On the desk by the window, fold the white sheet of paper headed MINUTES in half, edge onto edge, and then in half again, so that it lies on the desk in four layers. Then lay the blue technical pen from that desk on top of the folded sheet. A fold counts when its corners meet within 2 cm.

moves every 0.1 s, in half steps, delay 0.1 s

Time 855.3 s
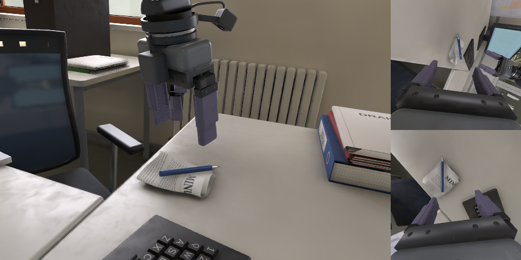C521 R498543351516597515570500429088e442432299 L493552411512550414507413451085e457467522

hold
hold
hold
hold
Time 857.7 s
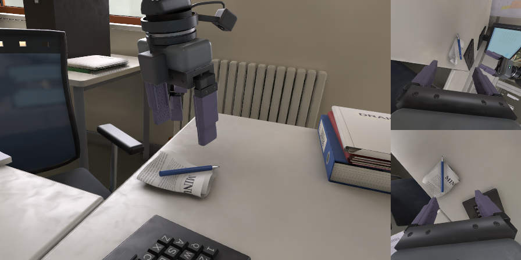C521 R498543351516597515570500429088e442432299 L493552411512550414507413451085e457467522

hold
hold
hold
hold
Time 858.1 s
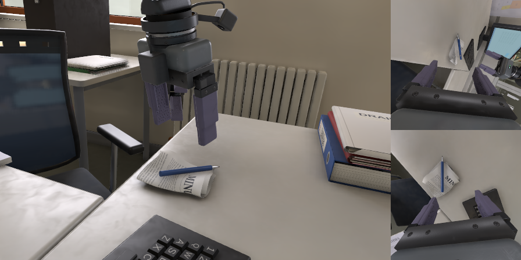C521 R498543351516597515570500429088e442432299 L493552411512550414507413451085e457467522

done
